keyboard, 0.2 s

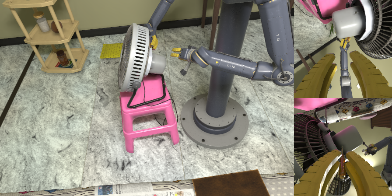R -64 927 1274, 2 2 -100, 95 -31 1, 10. L 92 804 1033, -45 47 76, -82 -55 -15, 35. Camera 1589, -7 74 66, 100 10 0

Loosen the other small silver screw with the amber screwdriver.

R> a5 w1 j22 x9 L> x1
